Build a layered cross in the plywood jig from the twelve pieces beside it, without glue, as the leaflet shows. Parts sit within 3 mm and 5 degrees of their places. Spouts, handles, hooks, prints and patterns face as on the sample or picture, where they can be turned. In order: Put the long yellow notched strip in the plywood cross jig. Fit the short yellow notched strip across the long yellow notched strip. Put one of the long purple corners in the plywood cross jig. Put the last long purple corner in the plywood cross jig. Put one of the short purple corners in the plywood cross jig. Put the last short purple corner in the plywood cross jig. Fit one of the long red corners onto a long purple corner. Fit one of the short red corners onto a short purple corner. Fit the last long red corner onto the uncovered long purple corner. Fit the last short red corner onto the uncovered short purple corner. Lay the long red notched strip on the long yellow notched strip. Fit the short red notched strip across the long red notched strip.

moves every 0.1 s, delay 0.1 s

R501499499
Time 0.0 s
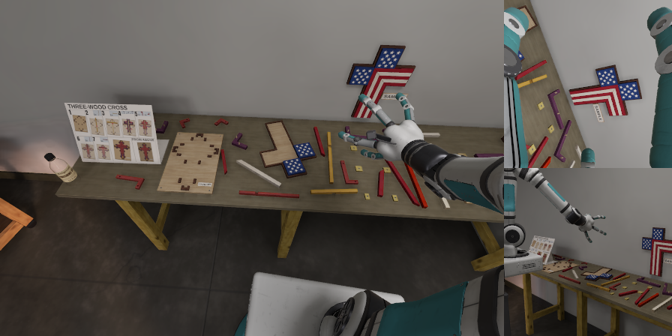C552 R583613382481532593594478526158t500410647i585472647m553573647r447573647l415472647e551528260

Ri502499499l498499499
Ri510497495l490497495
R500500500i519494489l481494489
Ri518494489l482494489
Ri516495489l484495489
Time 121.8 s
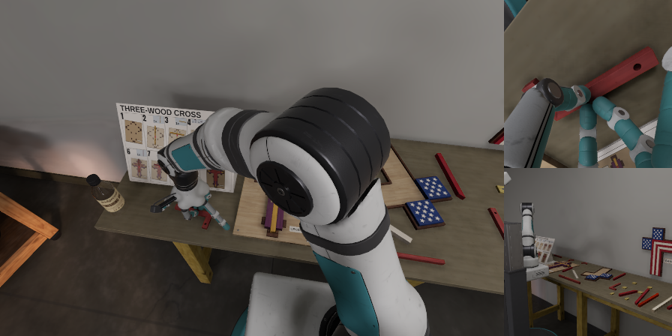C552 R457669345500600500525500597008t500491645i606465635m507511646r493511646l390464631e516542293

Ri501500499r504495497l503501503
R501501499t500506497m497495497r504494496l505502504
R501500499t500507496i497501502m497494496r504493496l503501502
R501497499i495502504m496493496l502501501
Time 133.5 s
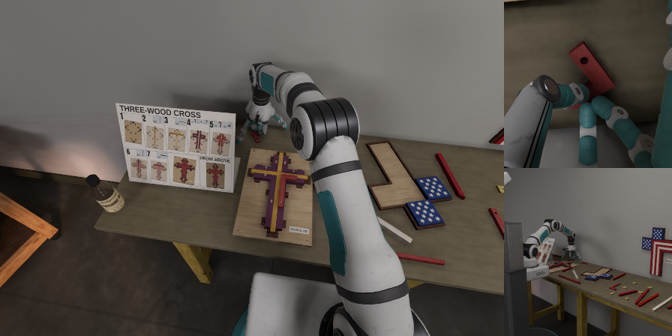C552 R506669434497600507461493592007t500488644i598468641m507509645r494508645l397466638e532574335

R501491498t500508495i497501502m495493495r506492494
R501491497t500509495i496501502m494493495l505502503
Rt500510494i496501502m494492494r506491494l506502503
hold
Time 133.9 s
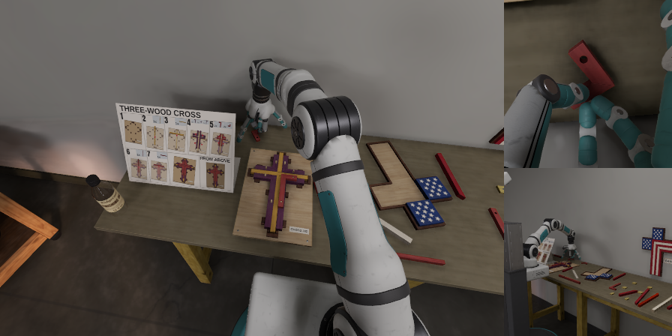C552 R506666433497600507461493592006t500488644i593469643m507508645r494508645l403469641e532573335

Ri497501502l505502503
hold
R501498499
R501497499
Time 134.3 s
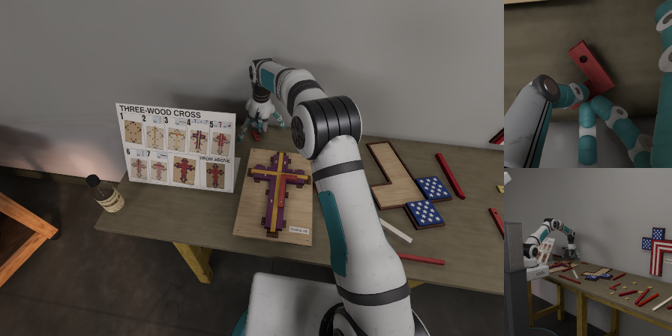C552 R506666433497600507461493592006t500488644i590470645m507508645r494508645l409471644e532573335

R501494499
R501488499
R501478498500499500500
R501464497500497500500
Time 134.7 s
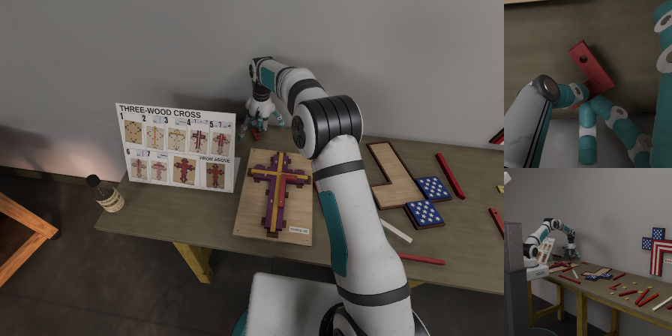C552 R506663433497600507461493592006t500488644i590471645m507508645r494508645l410471645e532571334

R501457494502493500500
R502461487508484500500
R504470481513476500500
R504479479515474499500
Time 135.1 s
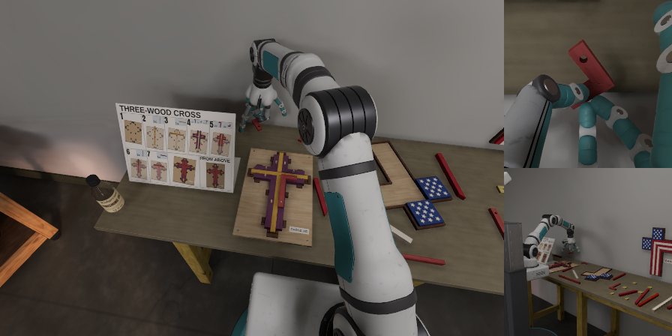C552 R506647430496599514445486582006t500488644i590471645m507508645r494508645l410471645e535556323

R504486480517475498500
R504490480518476497500
R504491480519476496500
R504493480519476494500
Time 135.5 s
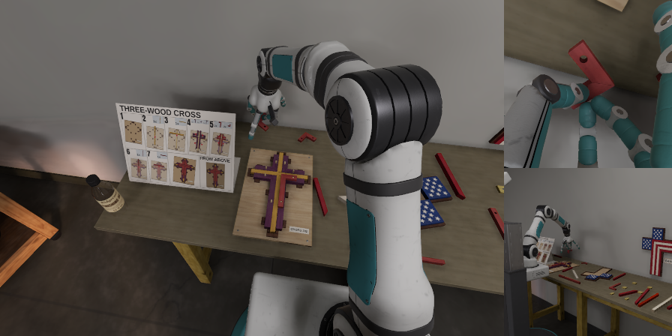C552 R508641423489593536419471551006t500488644i590471645m507508645r494508645l410471645e539542307

R504494480518477492500
R504494479517477490500
R504494479515477488500
R504495478512476486500
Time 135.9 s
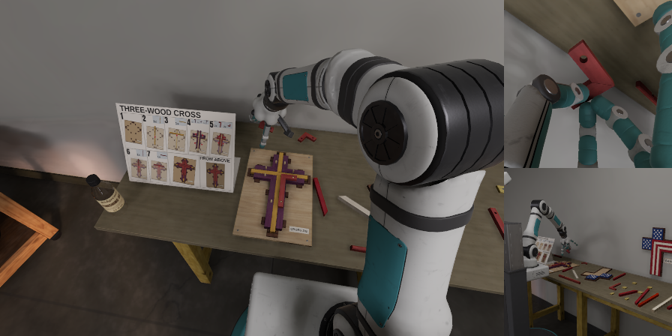C552 R509638415484582555404474511006t500488644i590471645m507508645r494508645l410471645e542535294

R504497478508476484500
R504497479504476482500
R504498480499476482500
R504499481495476482500
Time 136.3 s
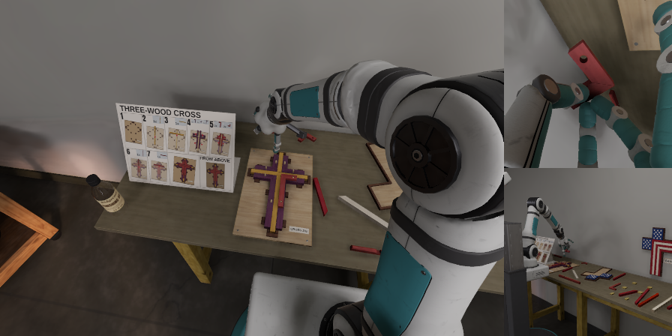C552 R510637406483580558404499474006t500488644i590471645m507508645r494508645l410471645e544532287

R504500482492476482500
R503501482489476483500
R503502483487477485500
R503503484485477487500
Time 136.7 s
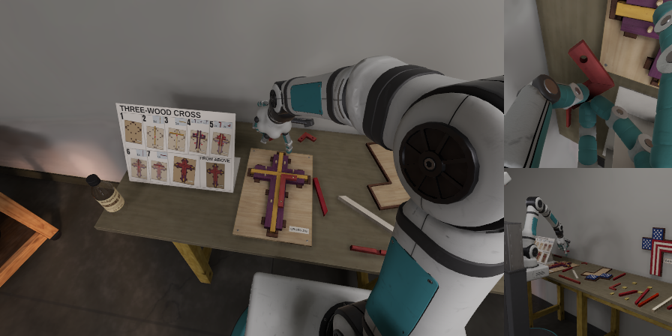C552 R512638398487590541421516440006t500488644i590471645m507508645r494508645l410471645e544532287

R503504484484476488500
R503505485484476489500
R503507484485475490500
R504511483485474492500
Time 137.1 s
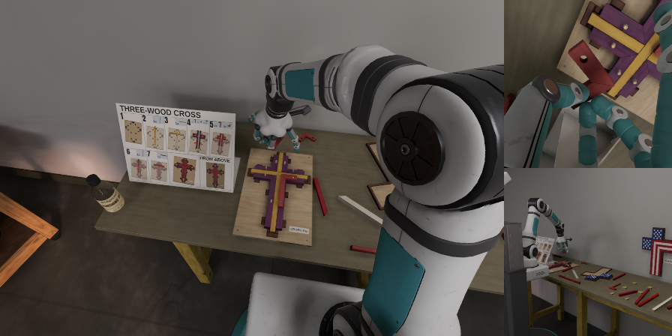C552 R513641391494599516451511414006t500488644i590471645m507508645r494508645l410471645e542535294

R504517484487475494500
R503529487492481497500
R501536490496487499500
R501531494
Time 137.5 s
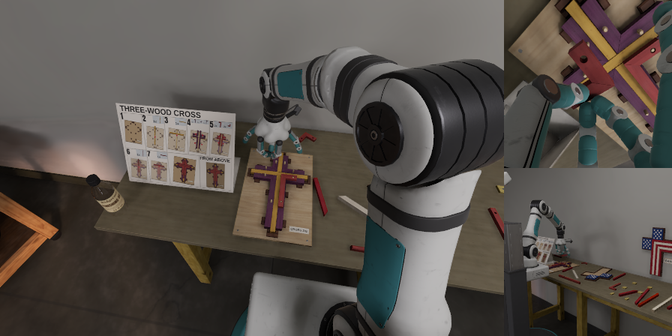C552 R514651384500600499482499402006t500488644i590471645m507508645r494508645l410471645e539538301

R501520498500498500500
R501509499
hold
hold
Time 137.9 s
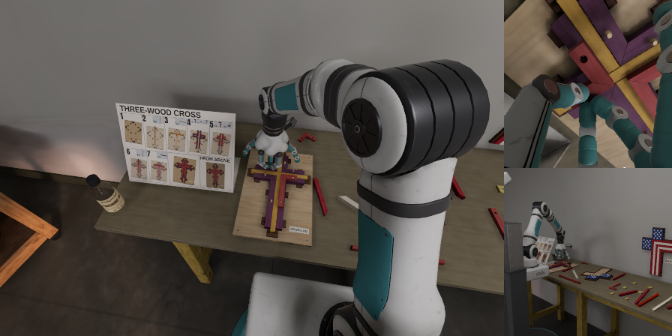C552 R514659383500600498485498401006t500488644i590471645m507508645r494508645l410471645e539540303

R500501498
R500503498
R500504499
R500503499
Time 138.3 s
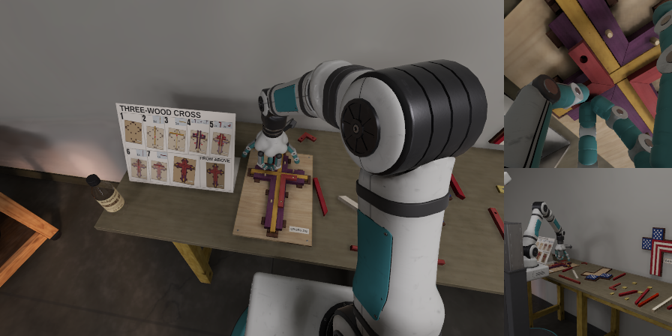C552 R514660383500600498485498401006t500488644i590471645m507508645r494508645l410471645e538540304

R500503499
R501503499
R501504499
R501505499
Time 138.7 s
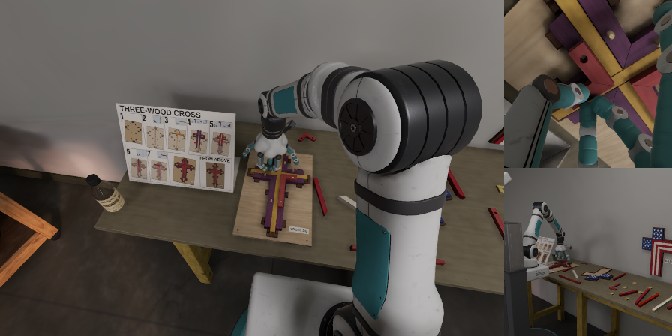C552 R514662383500600498485498401006t500488644i590471645m507508645r494508645l410471645e538541304

R500504499
R500503499
hold
hold
R501499499
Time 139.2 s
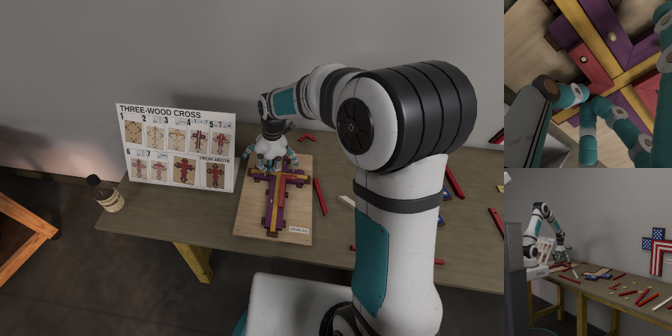C552 R514663383500600498485498401006t500488644i590471645m507508645r494508645l410471645e538541305

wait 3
Rm494493495r506492494l500500499
Rt500504498i508498495m498498498r502497497l492497495
Rt500497501i513496492m502504501r497504500l482494488
Rt500494502i517495489m504507502r495507501
Rt500493503i516495488l488496491
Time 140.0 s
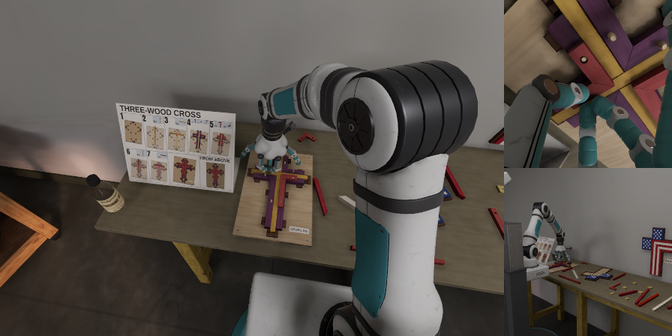C552 R514663383500600498485498401011t500487644i602467638m508511645r492511645l396466636e538541305

Rt500492503i511496491l492497494
hold
Rl497499497
Rt500501500
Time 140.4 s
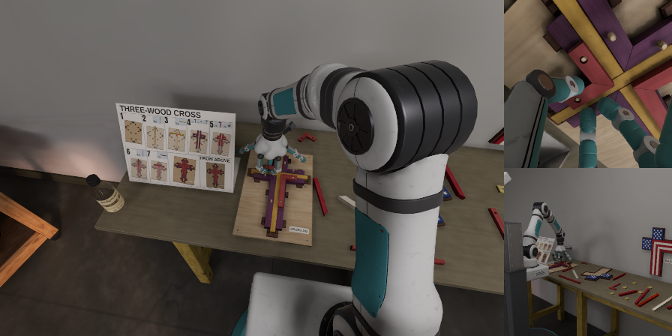C552 R514663383500600498485498401023t500479647i612463629m511515647r489515646l388464630e538541305

Rt500502499
hold
R500496499
R501488499
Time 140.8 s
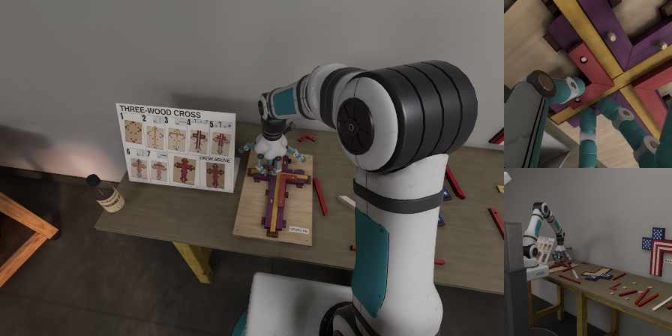C552 R514663383500600498485498401022t500481646i612463629m511515647r489515646l388463629e538541305

R506480501501501500500
R518472506502504501500
R532471511504508501500t500497500m502502500r498503500
R546479515508512502500t500496500m503503500
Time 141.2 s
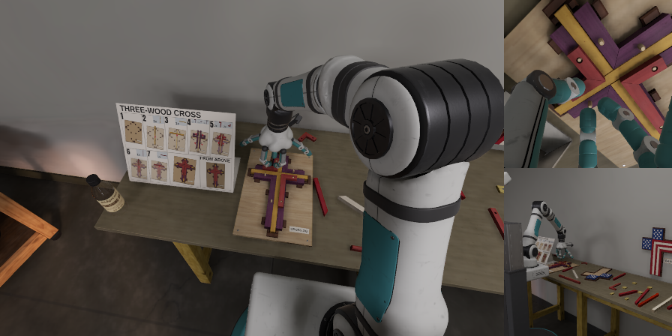C552 R521652386499600501479501402023t500481646i612463629m511516647r489515646l387463629e542538300

R554490515512514502500
R558496513515514502500
R559499511516514501500
R560500508517514500500
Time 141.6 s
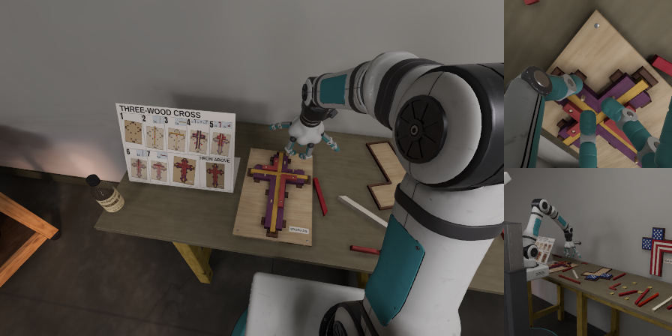C552 R545650393498598522459519411029t500477646i612463629m513518647r487518646l387463629e550534294

R560500505517514499500
R560500501516514499500
R560500499515514499500
R560500497513514498500
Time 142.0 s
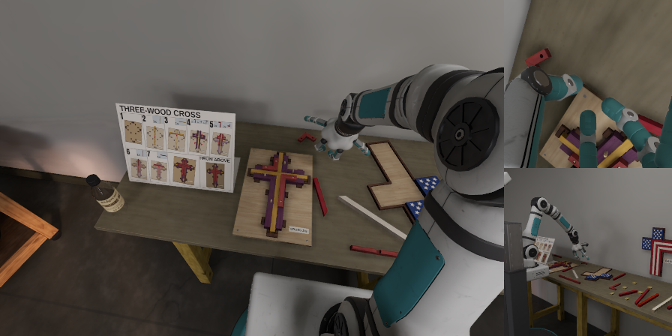C552 R571650396505590544442538428029t500477646i612463629m513518647r487518646l387463629e556532288

R560500494511514497500
R560500491509514497500
R560500488507514498500
R559500486504514499500
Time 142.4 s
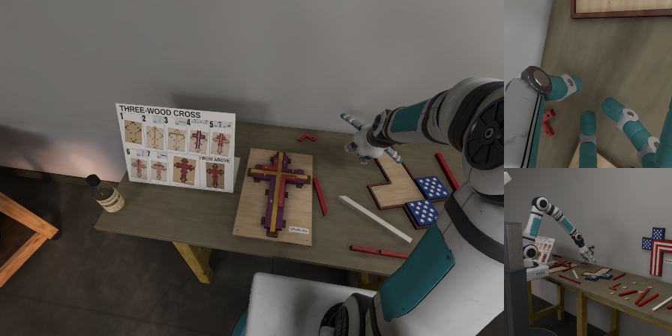C552 R597650393517583553430548447029t500477646i612463629m513518647r487518646l387463629e560532287

R559500483501513500500
R558499481499513501500
R557499478497513502500
R556499476494513503500
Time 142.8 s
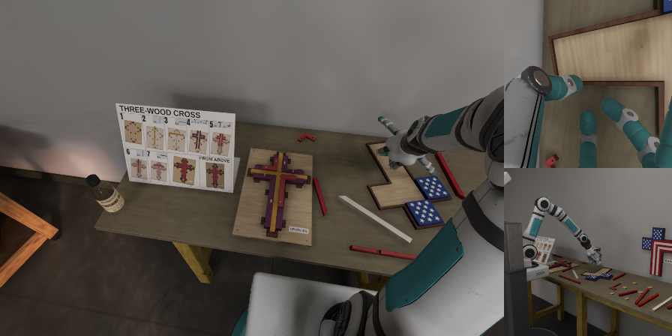C552 R622650386526584548420547461029t500477646i612463629m513518647r487518646l387463629e566533287

R555500474492513505500
R554499472492514506500
R553499469491513507500
R551499467490513508500
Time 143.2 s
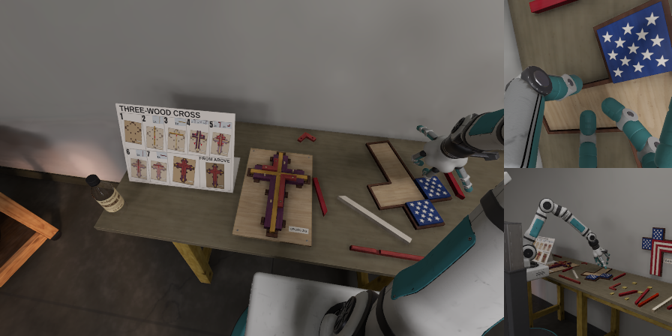C552 R645650374525591532410535473029t500477646i612463629m513518647r487518646l387463629e575536289

R549499465489513509500
R547499463489513510500
R546499461490513511500
R544499459491512511500
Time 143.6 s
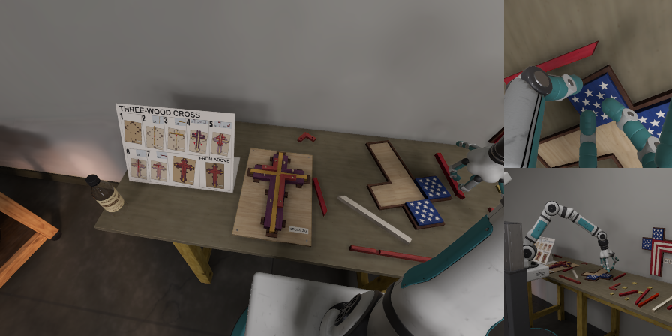C552 R666650358515598514402517487029t500477646i612463629m514518647r487518646l387463629e588542291

R542500457492512510500
R540504455493512509500
R535511457495512508500
R527521464497510505500
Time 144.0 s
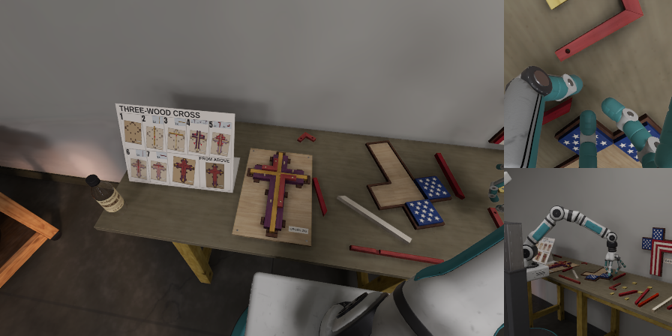C552 R683653339502600502400502504029t500477646i612463629m514518647r487518646l387463629e601550290

R518527474498506502500
R508525487499503500500
R502518496
R498508500
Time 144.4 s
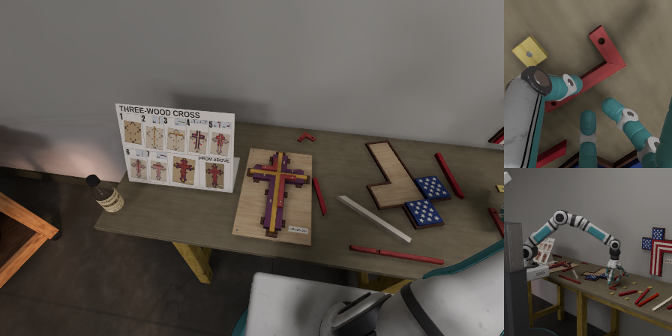C552 R688664332499600500401499511029t500477646i612463629m514518647r487518646l387463629e607555290

R499502500
R499499500
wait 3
R498498499
R497498499
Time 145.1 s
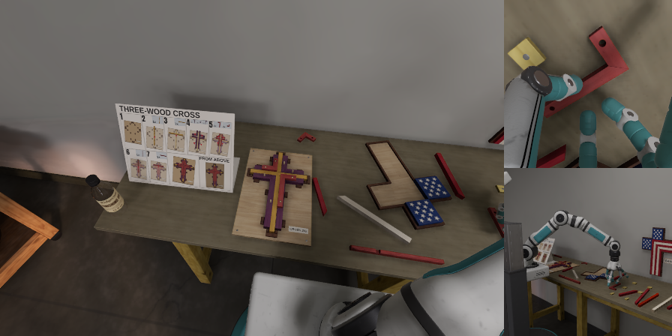C552 R688664332500600500401500510029t500477646i612463629m514518647r487518646l387463629e608555290

hold
hold
R499499500
hold
R499503500
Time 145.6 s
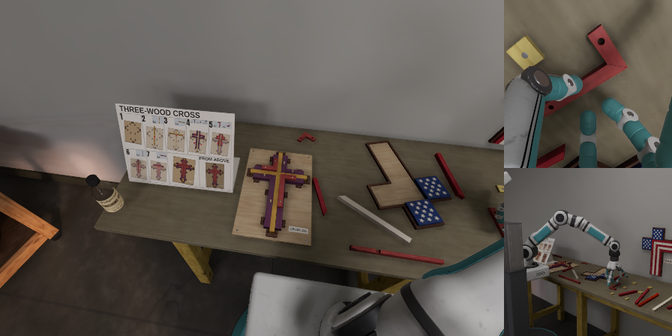C552 R688664333500600500401500510029t500477646i612463629m514518647r487518646l387463629e607555290

R500508499
R500510499
R500509499
R500506500
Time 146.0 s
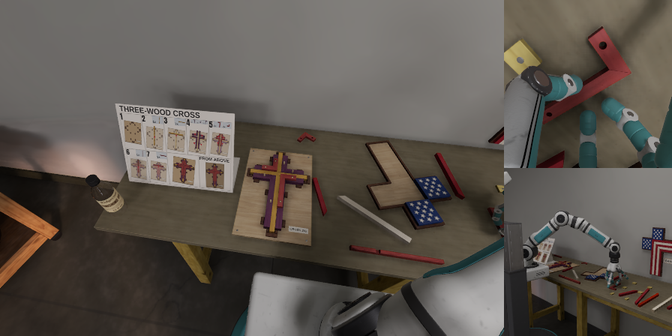C552 R688668332500600500401500510029t500477646i612463629m514518647r487518646l387463629e609557291

R499504500
hold
R499500499
Rt500501500m499499500
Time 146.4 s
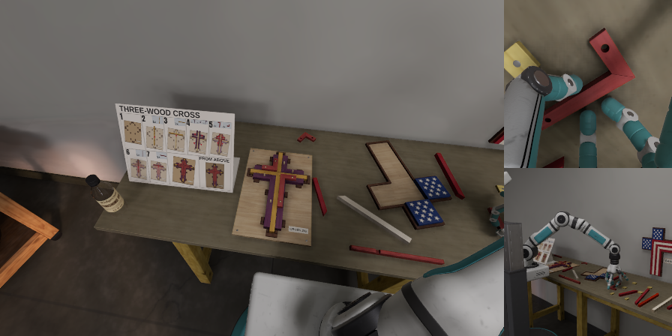C552 R688670333500600500401500510029t500477646i612463629m513518647r487518646l387463629e609557291

Rt500504500m497496500r502497500
Rt500505500
Rt500505500m496496500r503496500
Rt500505500m496495499r503496500
Rt500505500r503496500
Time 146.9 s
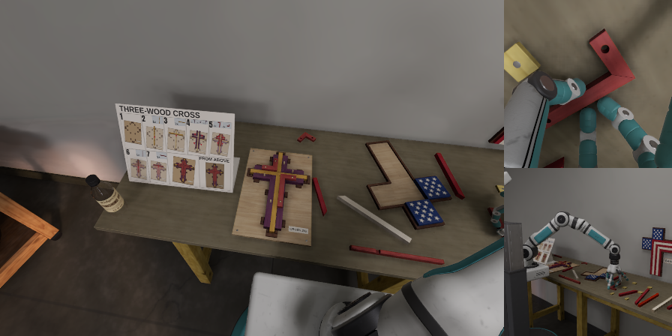C552 R688670333500600500401500510018t500484646i612463629m509513647r490514647l387463629e609557291

Rt500505500m497495500r503496500
Rt500499500m501500500r503496500
Rt500505497i499501501m498496497r502496497l501500501
Rt500506496i496502504m497495496l502501502
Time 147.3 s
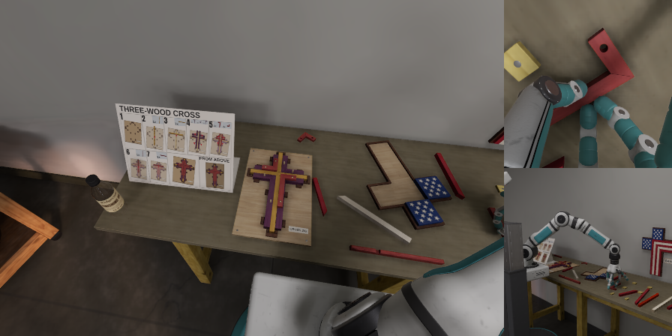C552 R688670333500600500401500510013t500485647i612463629m508511646r492511647l388463629e609557291

Rt500508497r501497498l503501503
Rt500505498i495501504r502497499l504501503
Ri494502505m497496498r503497498l504501504
Rt500504498i494502505r503496498l505502504
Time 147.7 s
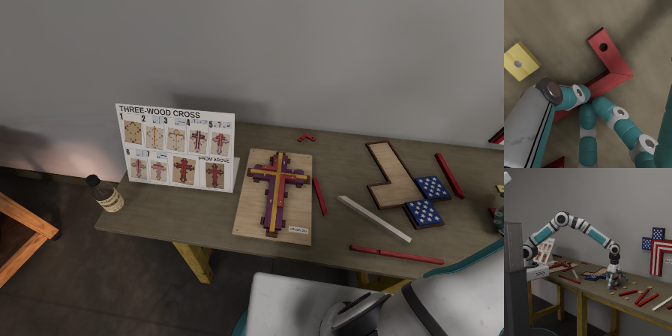C552 R688669333500600500401500510007t500490645i607465634m507510645r493510646l391465632e609557291

Rt500505497i494502504m496495497r503495497l506502504
Rt500506497i496501503m496494497r504495497l506502505
R499499499t500507496i496501502m496494496r504494496l505502504
R499497499i496501503m495493496l505502504
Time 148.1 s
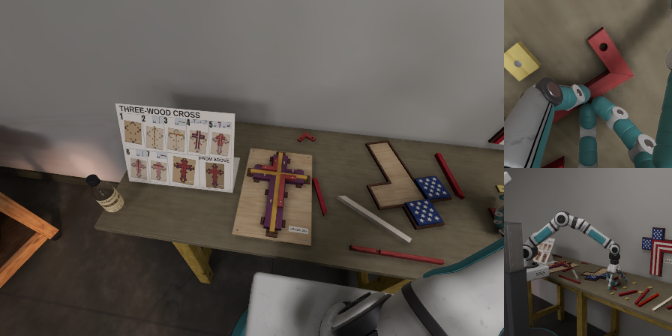C552 R688669333500600500401500510007t500490645i601467639m507510646r493510646l398467638e609557291

R499491499t500508495i495502503m495493495r505493495
R499483500t500509495i495502503m495492495l504501502
R497470503500501500500t500510494m494491494r506492494l503501502
R493458507500504500500t500511493i496501502l504501502
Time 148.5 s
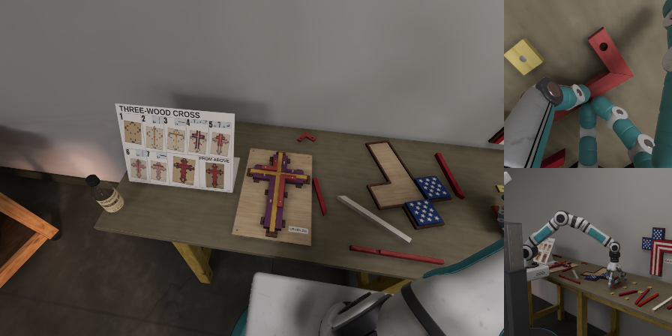C552 R688663333500600500401500511007t500489645i595469642m506509646r493509645l403469641e607555290

R483457518501510498500t500512492i496501502m494490493r507491493l505501502
R471465530503517496500
R462475537506522494500i497501502l505502502
R458482539508524493500
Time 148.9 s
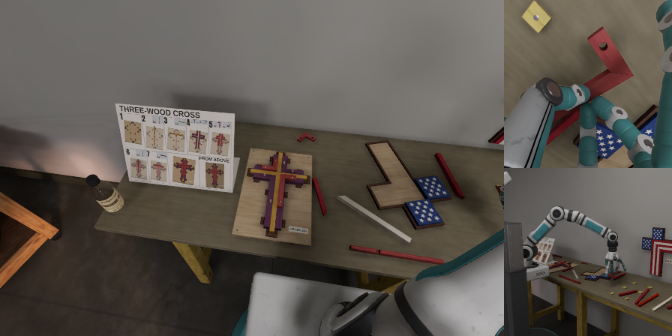C552 R677648345506600504406504534006t500490645i592470644m506509646r493509645l408470643e595546290

R455488538511525494500
R452491536513526494500
R451494533516526496500
R449497532518525497500
